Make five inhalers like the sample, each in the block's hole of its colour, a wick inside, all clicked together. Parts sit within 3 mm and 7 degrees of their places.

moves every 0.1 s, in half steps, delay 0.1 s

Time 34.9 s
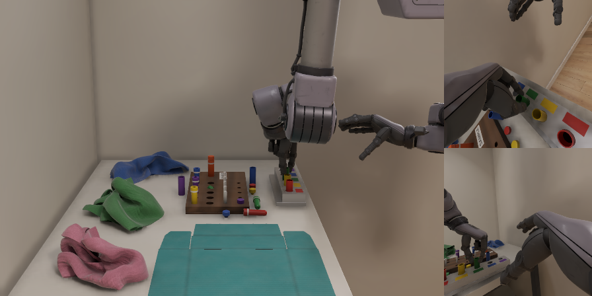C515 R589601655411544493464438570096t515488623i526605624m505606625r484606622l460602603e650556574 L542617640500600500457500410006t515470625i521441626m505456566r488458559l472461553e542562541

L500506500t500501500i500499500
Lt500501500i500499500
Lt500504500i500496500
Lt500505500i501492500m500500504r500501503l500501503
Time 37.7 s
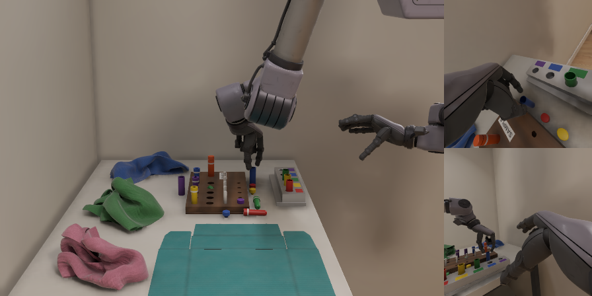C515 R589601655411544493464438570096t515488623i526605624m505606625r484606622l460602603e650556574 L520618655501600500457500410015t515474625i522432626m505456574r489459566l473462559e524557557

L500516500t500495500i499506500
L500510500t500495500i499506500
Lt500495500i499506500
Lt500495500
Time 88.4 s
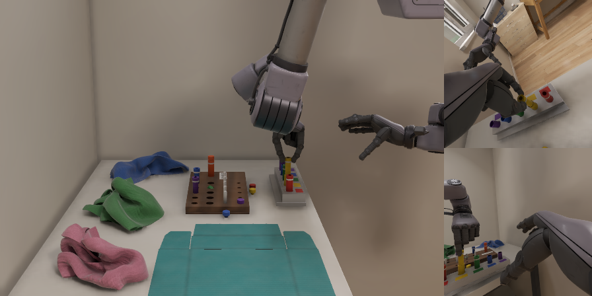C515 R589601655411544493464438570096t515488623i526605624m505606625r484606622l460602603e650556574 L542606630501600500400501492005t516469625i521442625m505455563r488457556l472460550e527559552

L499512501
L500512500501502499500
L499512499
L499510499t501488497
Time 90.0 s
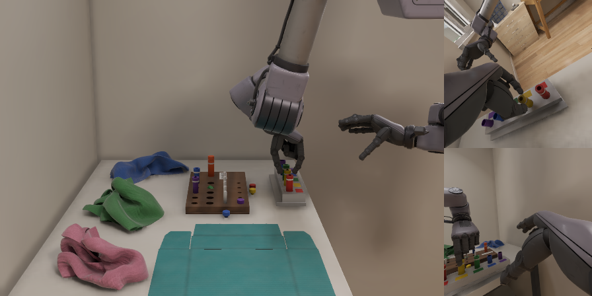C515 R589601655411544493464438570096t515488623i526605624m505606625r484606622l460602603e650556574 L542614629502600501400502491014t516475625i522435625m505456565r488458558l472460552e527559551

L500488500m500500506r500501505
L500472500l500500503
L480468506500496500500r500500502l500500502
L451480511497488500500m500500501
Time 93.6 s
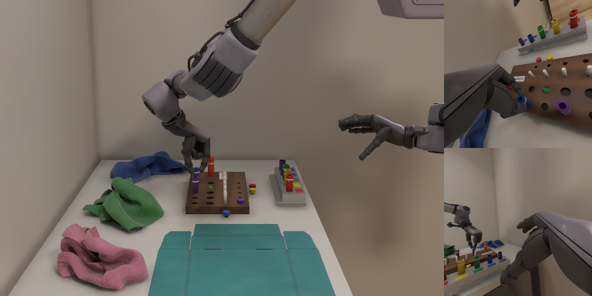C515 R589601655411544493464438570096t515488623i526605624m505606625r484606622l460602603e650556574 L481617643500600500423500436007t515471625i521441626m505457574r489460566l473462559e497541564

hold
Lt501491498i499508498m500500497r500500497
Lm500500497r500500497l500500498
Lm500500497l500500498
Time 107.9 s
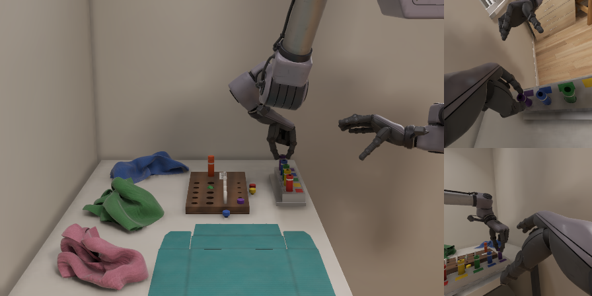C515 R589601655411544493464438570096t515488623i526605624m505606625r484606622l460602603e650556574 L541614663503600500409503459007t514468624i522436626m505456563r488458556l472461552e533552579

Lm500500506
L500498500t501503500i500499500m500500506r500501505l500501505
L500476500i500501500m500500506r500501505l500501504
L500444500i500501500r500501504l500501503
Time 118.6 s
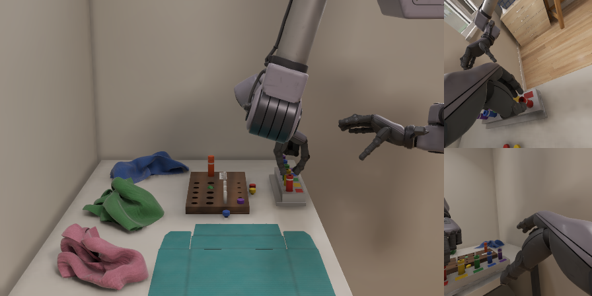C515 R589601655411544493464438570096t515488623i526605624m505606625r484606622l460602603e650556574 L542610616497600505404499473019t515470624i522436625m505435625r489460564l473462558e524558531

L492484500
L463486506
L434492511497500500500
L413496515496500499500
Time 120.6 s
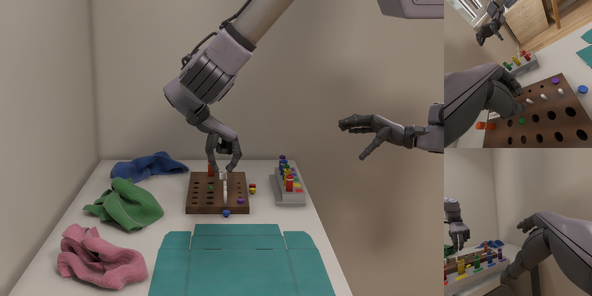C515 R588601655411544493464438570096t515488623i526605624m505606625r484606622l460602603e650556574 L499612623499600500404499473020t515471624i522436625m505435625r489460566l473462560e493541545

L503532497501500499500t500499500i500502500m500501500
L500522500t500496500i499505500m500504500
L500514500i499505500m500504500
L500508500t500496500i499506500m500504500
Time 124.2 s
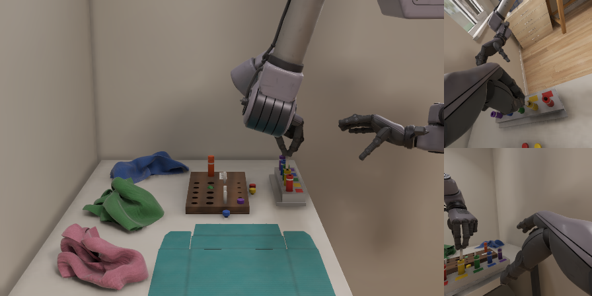C515 R589601655411544493464438570096t515488623i526605624m505606625r484606622l460602603e650556574 L541602628500600500404500473000t516460623i521451625m505445625r488457555l472460551e523558545

L500512500
L500512497
L500512497503500500500
L500512497504500501500
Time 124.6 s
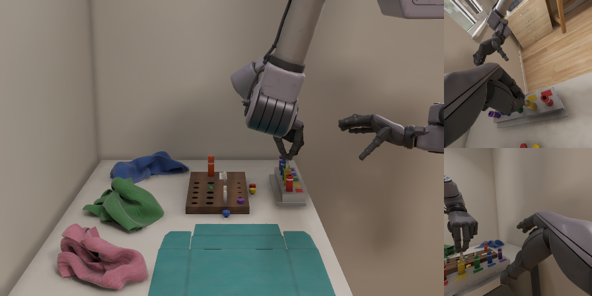C515 R589601655411544493464438570096t515488623i526605624m505606625r484606622l460602603e650556574 L541605628500600500404500473000t516460623i521451625m505445625r488457555l472460551e524558545

L500512497506500500500
L500512497
L499512496506498500500
L500512497
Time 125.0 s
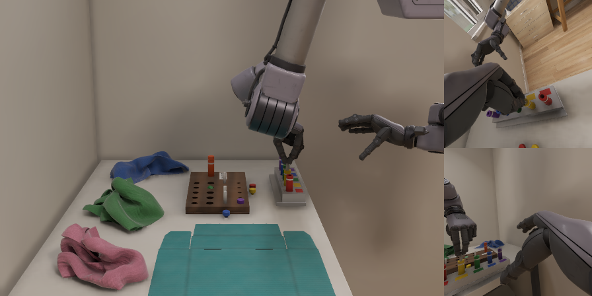C515 R589601655411544493464438570096t515488623i526605624m505606625r484606622l460602603e650556574 L541607628500600504404501473000t516460623i521451625m505445625r488457555l472460551e524558543

L500512497506500500500t499495499
L500510500t500498500i500501500m500503499
L500508500t500500499i500499500m500499500
L500508500t500500499
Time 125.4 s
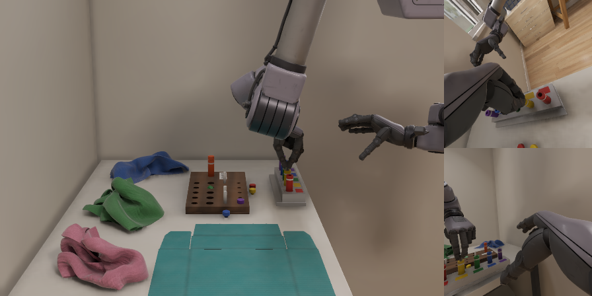C515 R588601655411544493464438570096t515488623i526605624m505606625r484606622l460602603e650556574 L541609627500600507404502472000t515461624i521451625m505445625r488457555l472460551e524558541

L500506500t500501500i500498500m500499500
L500504500t500501500m500499500
Lt500502500i500497500m500498499
Lt500506500i501492500m500494499r500501502l500501501
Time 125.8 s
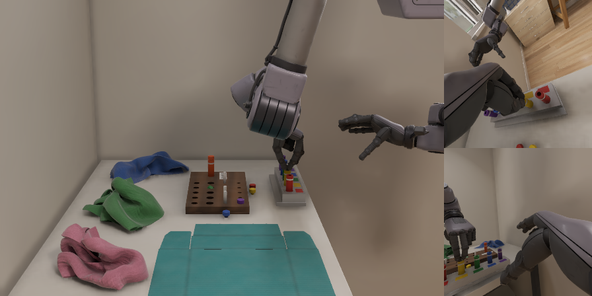C515 R589601655411544493464438570096t515488623i526605624m505606625r484606622l460602603e650556574 L541610627500600507404502472001t515462624i521449625m505443626r488457555l472460551e525559541

Lt500508501i501487500m500493500r500501505l500501504
Lr500501505l500501504
Lr500501505l500501505
Lr500501505l500501504
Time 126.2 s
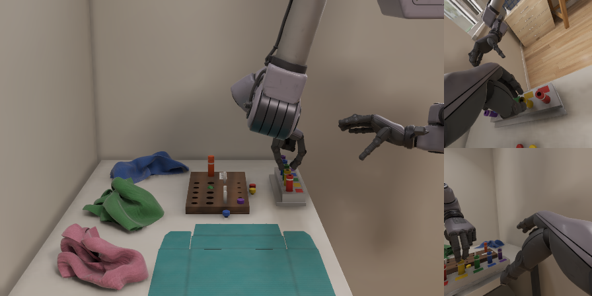C515 R589601655411544493464438570096t515488623i526605624m505606625r484606622l460602603e650556574 L541611627500600507404502472019t515470624i522437625m505436625r488458560l473461555e525559541

L500496500i500499501r500501504l500501503
L500490500r500501503l500501502
L483486506
L455488518497498500500
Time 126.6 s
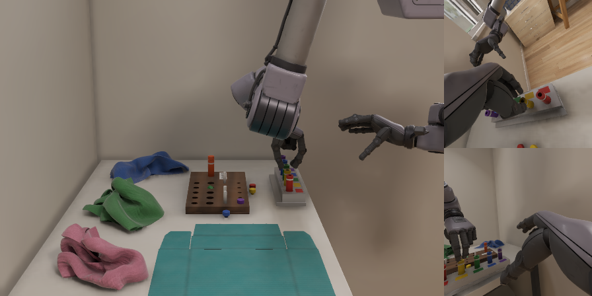C515 R589601655411544493464438570096t515488623i526605624m505606625r484606622l460602603e650556574 L541610627500600507404502472020t515471624i522435626m505435625r489460565l473462559e524558541

L424492529497496500500
L410496535496494499500
L404500535494494500500
L404502538496494501500
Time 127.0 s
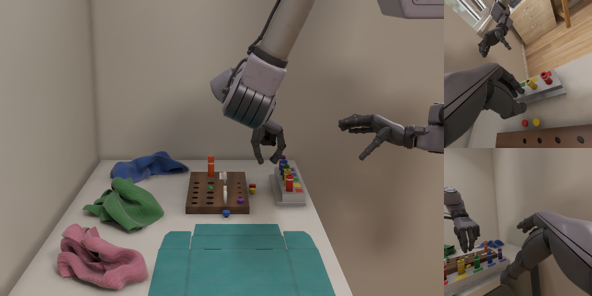C515 R589601655411544493464438570096t515488623i526605624m505606625r484606622l460602603e650556574 L526608633501600504405502469020t515471624i522435626m505435625r489460566l473462559e513554546

L406502537496494501500
L403504537497494500500
L416504532497496500500
L434508525497496500500
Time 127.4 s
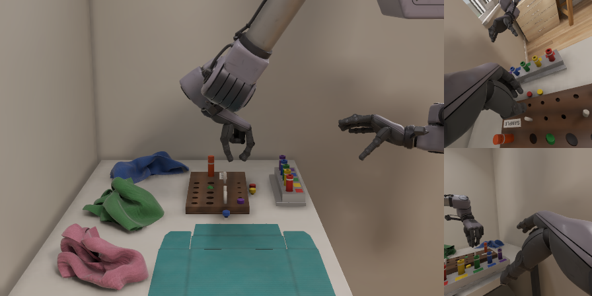C515 R588601655411544493464438570096t515488623i526605624m505606625r484606622l460602603e650556574 L506609641500600501406501465020t515471624i522435626m505435625r489460566l473462559e503547557

L461510515
L482512507
L496512501500500503500
hold
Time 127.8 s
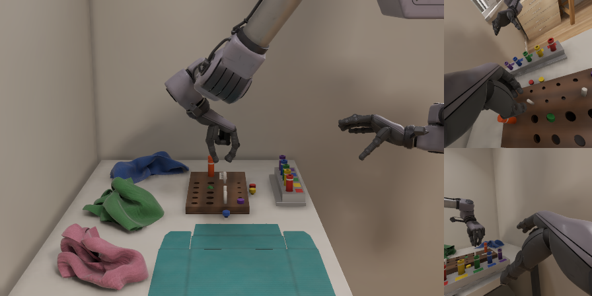C515 R588601655411544493464438570096t515488623i526605624m505606625r484606622l460602603e650556574 L499610643501600500407501464020t515471624i522435626m505435625r489460566l473462559e502544565

hold
hold
L506516494
L508532491
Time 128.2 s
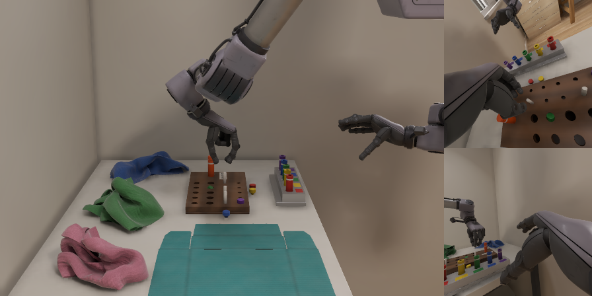C515 R588601655411544493464438570096t515488623i526605624m505606625r484606622l460602603e650556574 L499611643500600500407500464020t515471624i522435626m505435625r489460566l473462559e502545565

L508538491
L503530497t500498500i500503500m500501500
L499520501t500495500i499506500m500505500
L500514500i499506500
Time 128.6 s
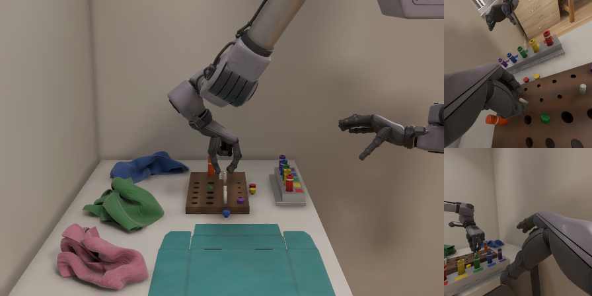C515 R589601655411544493464438570096t515488623i526605624m505606625r484606622l460602603e650556574 L500618642500600500407500464018t515470624i522437626m505436625r489460566l473462559e505546565

L500508500t500495500i499507499m500505500
L500504500t500496500i499507499m500505500
L500502500t500496500i499506500m500505500
L500502500t500496500i500504500m500505500
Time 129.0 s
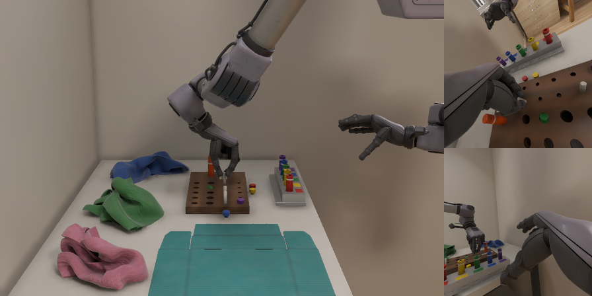C515 R589601655411544493464438570096t515488623i526605624m505606625r484606622l460602603e650556574 L500620642500600500407500464004t515464624i521446625m505443625r489460566l473462559e506546566

L500502500t500495500i500503500m500505500
Lt500497499i500502499m500501499
Lt500493497i500503498m500502498r500500498l500500498
Lt500492496i500504498m500503497r500500497
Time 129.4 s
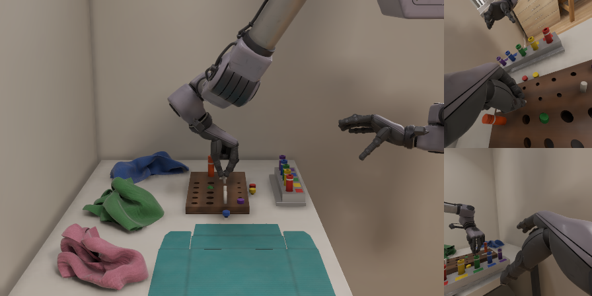C515 R589601655411544493464438570096t515488623i526605624m505606625r484606622l460602603e650556574 L500620642500600500407500464000t515462625i521449625m505445626r489460566l473462559e506546567

L500496500t500494498i500503499m500504498r500500497l500500497
L500482500t500496499i500502500r500500497
L504466499r500500497l500500498
L528460497500502500500l500500498
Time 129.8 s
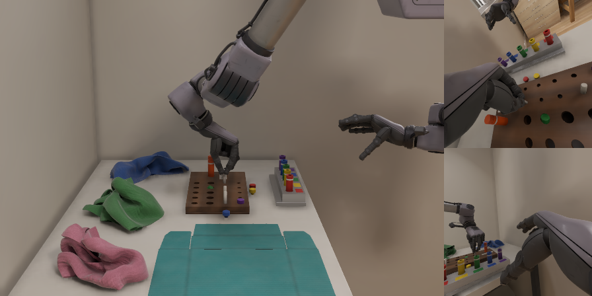C515 R589601655411544493464438570096t515488623i526605624m505606625r484606622l460602603e650556574 L500619642500600500407500464000t515461624i521450625m505445625r489460562l473462556e505546566

L555462495500504500500r500499498l500499498
L578464495500504500500
L589462495499506499500
L592464495499506499500
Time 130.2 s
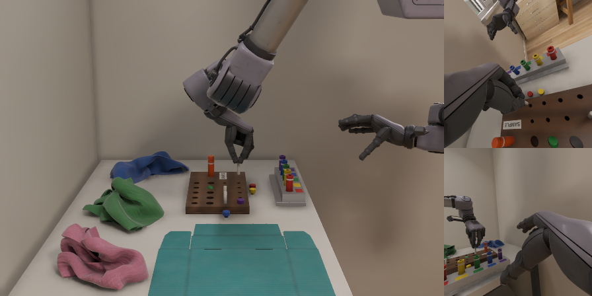C515 R589601655411544493464438570096t515488623i526605624m505606625r484606622l460602603e650556574 L512610641499600500406499466000t515461624i521450625m505445625r488459559l473461554e506549560

L595464494499506499500r500499499l500499499
L593466493500506500500
L589468495500506500500
L573476496
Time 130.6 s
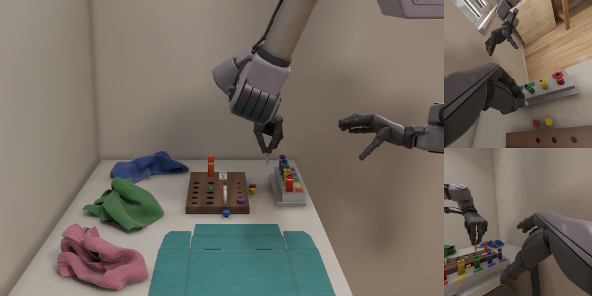C515 R588601655411544493464438570096t515488623i526605624m505606625r484606622l460602603e650556574 L531602640499600500404499471000t515461624i521450625m505445625r488458558l472461553e516554557

L554486496499502499500
L530498498499502499500
L511510500
hold
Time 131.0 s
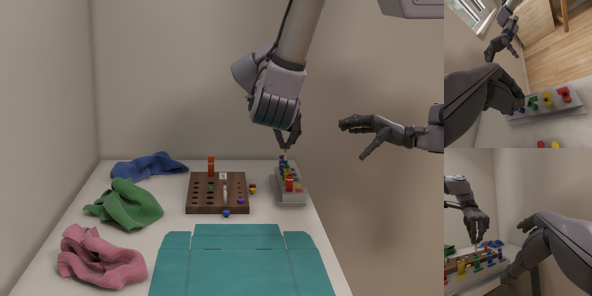C515 R589601655411544493464438570096t515488623i526605624m505606625r484606622l460602603e650556574 L541600639500600500404500472000t515461624i521450625m505445625r488458558l472460553e526558557

hold
hold
L500502500
L501504499
L503506500
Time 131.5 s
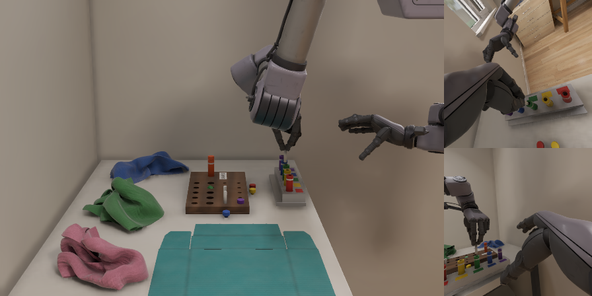C515 R589601655411544493464438570096t515488623i526605624m505606625r484606622l460602603e650556574 L541601639500600499404500472000t515461624i521450625m505445625r488458558l472460553e527558557

L503508500
L501510501
L500512500
L500514500
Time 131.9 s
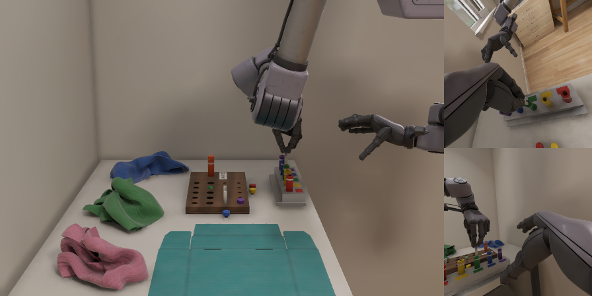C515 R589601655411544493464438570096t515488623i526605624m505606625r484606622l460602603e650556574 L541603639500600499404500472000t515461624i521450625m505445625r488458558l472460553e527558557

L500512500
L500512500
L500512500
L500512500
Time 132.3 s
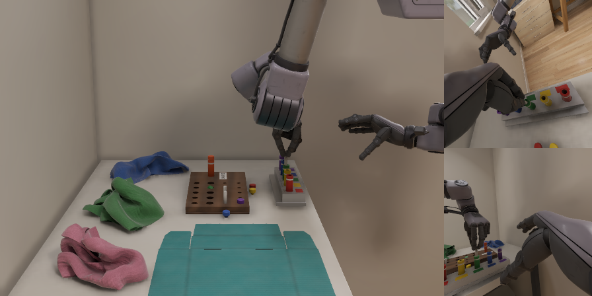C515 R589601655411544493464438570096t515488623i526605624m505606625r484606622l460602603e650556574 L541606639500600499404500472000t515461624i521450625m505445625r488458558l472460553e528558557

L500512500
L500512500
L500512500
L500510500t500497499i500501500m500502499
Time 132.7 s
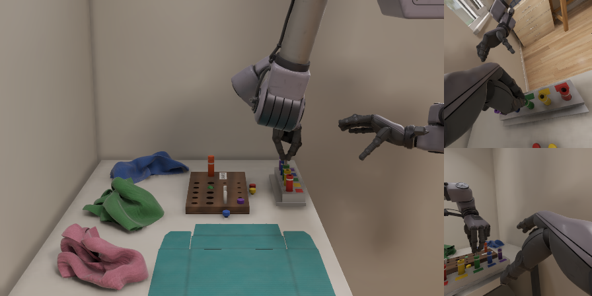C515 R589601655411544493464438570096t515488623i526605624m505606625r484606622l460602603e650556574 L541608639500600499404500472000t515461624i521450625m505445625r488458558l472460553e529558557

L500508500t499500500i500501500m500501500
L500508500t500501500i500499500m500499500
L500508500t500501500
L500506500i500498500m500499500
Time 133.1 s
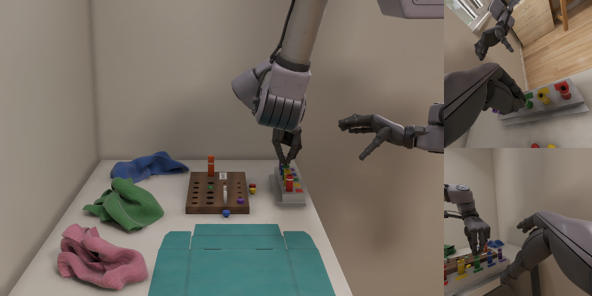C515 R589601655411544493464438570096t515488623i526605624m505606625r484606622l460602603e650556574 L541610639500600499404500472001t515463624i521450625m505444625r488458558l472460553e529558557

Lt500501500i500498500m500499500
Lt500505500i501493500m500495500
Lt500508500i501486500m500491500r500501504l500501503
Li501489500m500493500r500501505l500501504
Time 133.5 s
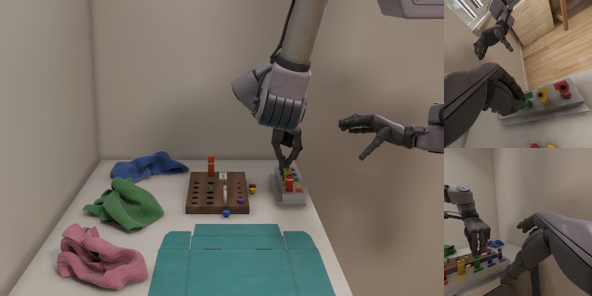C515 R589601655411544493464438570096t515488623i526605624m505606625r484606622l460602603e650556574 L541611639500600499404500472008t515466624i521445625m505440625r488458558l472461553e529558557

Lt500503500m500497500r500501505l500501504
Lt500501500r500501504l500501504
L500496500
L500490500
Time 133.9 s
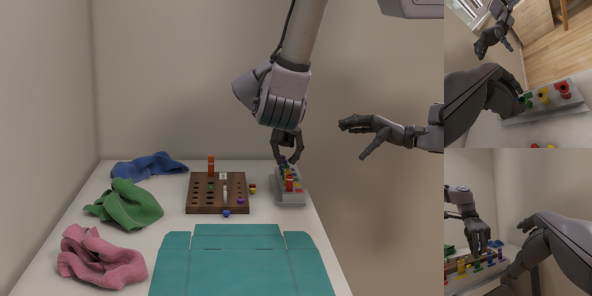C515 R589601655411544493464438570096t515488623i526605624m505606625r484606622l460602603e650556574 L541610639500600499404500472020t515471624i522436625m505435625r489460565l473462558e529558557

L486486492r500500501
L457488472
L427492454
L410498443
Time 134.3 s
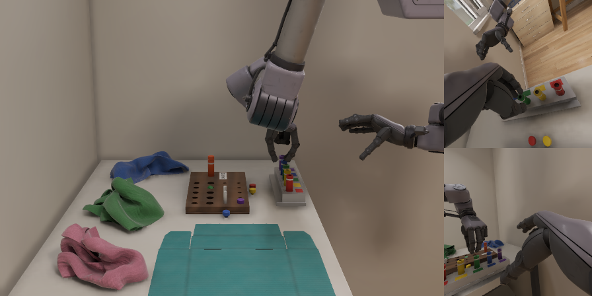C515 R589600655411544493464438569096t515488623i526605624m505606625r484606622l460602603e651556574 L536608636500600499404499472020t515471624i522436625m505435625r489460566l473462559e525558555

L404500443501500499500
L403502442
L402504440
L407506443
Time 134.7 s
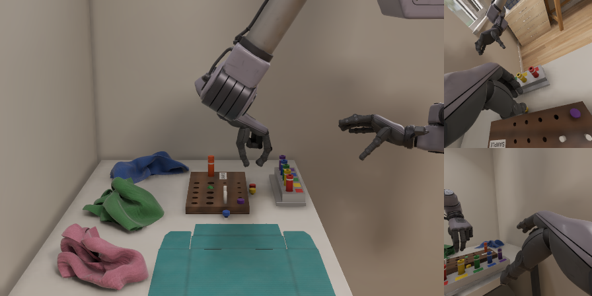C515 R589601655411544493464438570096t515488623i526605624m505606625r484606622l460602603e650556574 L516608624500600500404500472020t515471624i522436625m505435625r489460566l473462559e503549543

L420506450
L434508458
L456510474
L479512488
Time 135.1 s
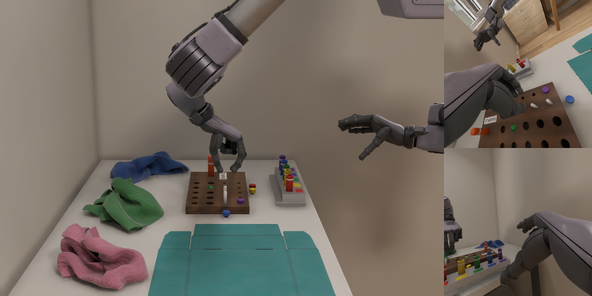C515 R588601655411544493464438570096t515488623i526605624m505606625r484606622l460602603e650556574 L501609614500600500404500472020t515471624i522436625m505435625r489460566l473462559e488536536

L496512496
hold
hold
hold
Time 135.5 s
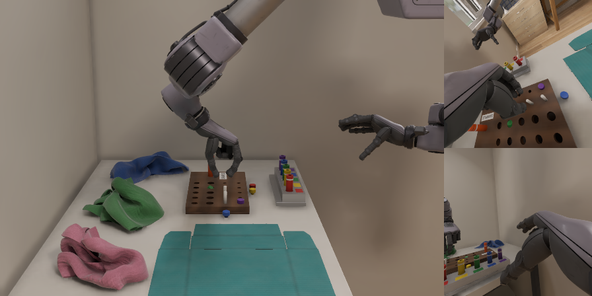C515 R589601655411544493464438570096t515488623i526605624m505606625r484606622l460602603e650556574 L500611613500600500404500472020t515471624i522436625m505435625r489460566l473462559e487535535

hold
hold
L503516497
L506532491
L507538493
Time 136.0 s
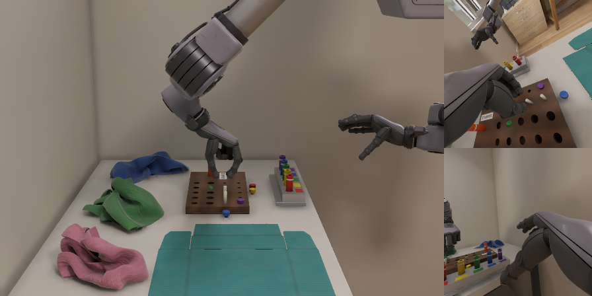C515 R588601655411544493464438570096t515488623i526605624m505606625r484606622l460602603e650556574 L500613613500600500404500472020t515471624i522436625m505435625r489460566l473462559e487536535

L503530497t500498500m500502500
L499522501t500495500i500503500m500505500
L499514499m500505500
L500508500t500496500i500503500m500505500
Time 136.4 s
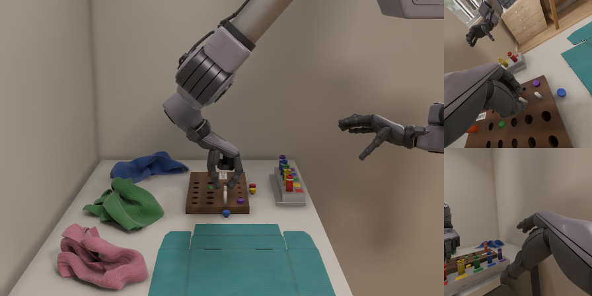C515 R589601655411544493464438570096t515488623i526605624m505606625r484606622l460602603e650556574 L500619612500600500404500472014t515468624i522437625m505439625r489460566l473462559e492540536

Lt500496500i500503500m500505500
L501502501t500496500i500503500m500505500
L500502500t500496500i500504500m500505500
Lt500496500i500504500m500505500
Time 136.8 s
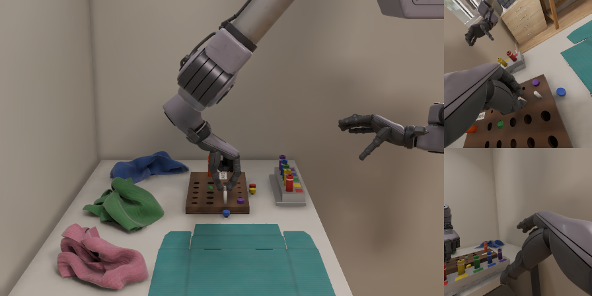C515 R589601655411544493464438570096t515488623i526605624m505606625r484606622l460602603e650556574 L500620612500600500404500472005t515463624i521441625m505445626r489460566l473462559e493541536

Lt500496500i500504500
Lt500499499i500499500m500501499
Lt501495498i500502499m500501499r500500499l500500499
L500498500t501491497i500504498m500503498r500500497l500500497
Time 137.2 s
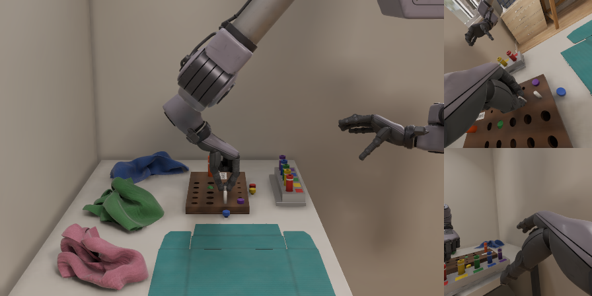C515 R589601655411544493464438570096t515488623i526605624m505606625r484606622l460602603e650556574 L500620612500600500404500472001t515461624i521442625m505449625r489460566l473462559e493541537

L500482500t501493498
L503466503i500505498r500500497l500500498
L521460521t501497499i500504499m500500501r500500497l500500498
L546464545l500500498
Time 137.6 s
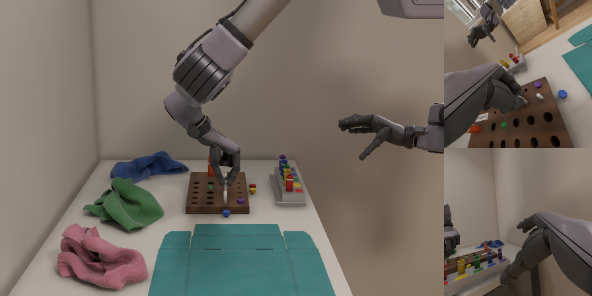C515 R588601655411544493464438570096t515488623i526605624m505606625r484606622l460602603e650556574 L501616613500600500404500472000t515459624i521442625m505450624r489460562l473462556e491539536

L567468563r500500497l500500498
L573468568t501496499i500505499r500499498l500499498
L574468570
L577468575
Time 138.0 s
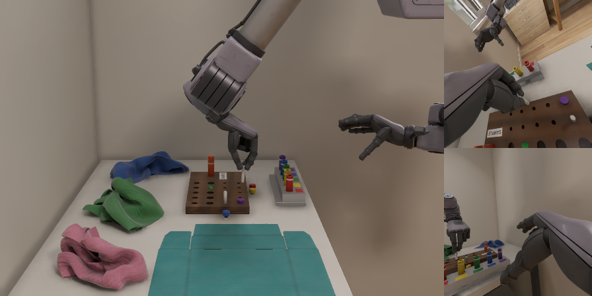C515 R588601655411544493464438570096t515488623i526605624m505606625r484606622l460602603e650556574 L514609625500600500404500472000t515460624i521443625m505450625r488459559l473462553e498545542

L576470574
L575472573
L573474568
L570474566
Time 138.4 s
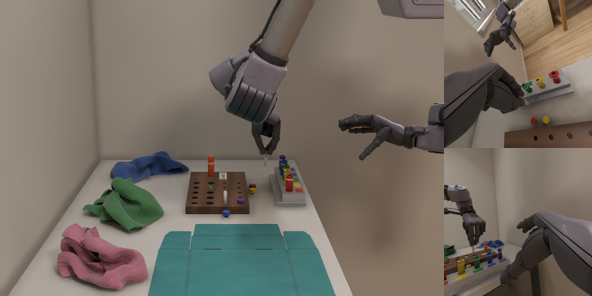C515 R588601655411544493464438570096t515488623i526605624m505606625r484606622l460602603e650556574 L530603640500600500404500472000t515460624i521443626m505450625r488459559l473461553e514554556

L557482553
L542490540500502500500
L523502522
L509510508
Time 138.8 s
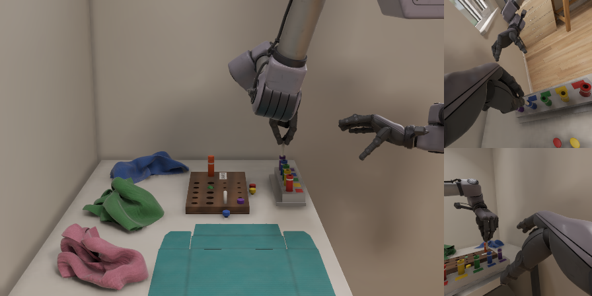C515 R589601655411544493464438570096t515488623i526605624m505606625r484606622l460602603e650556574 L540600650500600500404500473000t515460624i521443626m505450625r488459559l473461553e528555568

hold
hold
hold
hold
L501504499
